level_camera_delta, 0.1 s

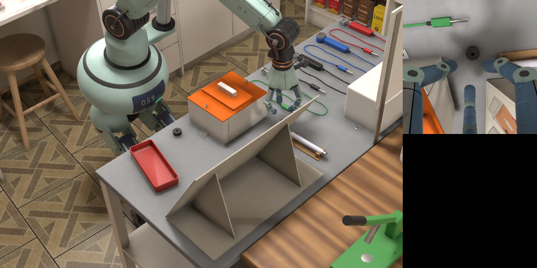R 166 1138 1354, 1 100 -1, 12 -1 -99, 41, tips 0 -28 146, 25 14 146, -25 14 146. Base. Camera 1218, -4 67 74, 100 7 0

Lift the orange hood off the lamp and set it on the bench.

R480457505500525500500t500500500i500500500m500500500 B500500500
